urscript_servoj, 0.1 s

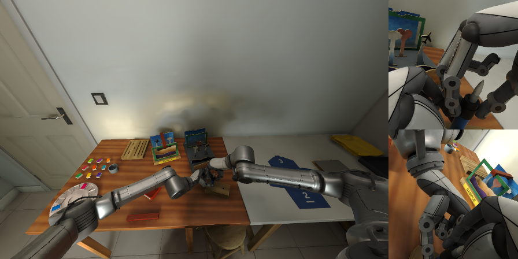R joints 30 63 -55 127 47 -50 19, 521 -199 116, 1 0 -100, 63 78 1, 17, tips 16 35 135, 26 68 136, 7 67 136, -11 43 72. L joints 45 22 -67 85 -143 24 -101, 522 -192 73, -20 -76 -62, -97 26 0, 3, tips 17 -38 133, 18 -65 134, 7 -48 68, -12 -47 60. Torso joints 793. Base. Camera 142 -19 727, 79 -16 -59, -19 -98 0
servoj([0.5237, 1.0982, -0.9593, 2.2225, 0.8133, -0.8640, 0.3331]) # right
rq_move(214) # right
set_thumb([0.016, 0.035, 0.135]) # right
set_index([0.026, 0.068, 0.136]) # right
set_middle([0.007, 0.067, 0.136]) # right
set_ring([-0.011, 0.043, 0.072]) # right
servoj([0.7869, 0.3795, -1.1615, 1.4857, -2.4909, 0.4164, -1.7642]) # left
rq_move(248) # left
set_thumb([0.017, -0.038, 0.133]) # left
set_index([0.018, -0.065, 0.134]) # left
set_middle([0.007, -0.048, 0.068]) # left
set_ring([-0.012, -0.047, 0.060]) # left
set_torso([0.793])
set_base([0.000, 0.000, 0.0000])

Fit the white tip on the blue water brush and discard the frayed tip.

servoj([0.4942, 1.0773, -0.9378, 2.2331, 0.7415, -0.9040, 0.4220]) # right
rq_move(254) # right
set_thumb([0.018, 0.053, 0.128]) # right
set_index([0.024, 0.057, 0.132]) # right
set_middle([0.007, 0.060, 0.132]) # right
set_ring([-0.011, 0.043, 0.069]) # right
servoj([0.7871, 0.3801, -1.1619, 1.4857, -2.4905, 0.4155, -1.7645]) # left
rq_move(255) # left
set_thumb([0.017, -0.074, 0.115]) # left
set_index([0.024, -0.028, 0.113]) # left
set_base([0.000, 0.000, 0.0003])
